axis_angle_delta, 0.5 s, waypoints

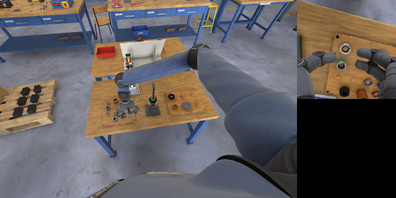R 663 44 55, 0 1 -100, -14 99 1, 41, tips 0 -33 159, 15 31 160, -15 31 160. Base. Head -11 52. Camera 132 -17 929, 60 -11 -79, -18 -98 0

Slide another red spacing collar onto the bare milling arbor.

position: 0.1 -0.4 -3.9; rotation: -0.51 -0.05 0.86 0.7; gripper: 4.1; thumb: 0.0 0.1 0.0; index: 0.0 -0.1 0.0; middle: 0.0 0.0 0.0
base: 0.0 0.0 0.0
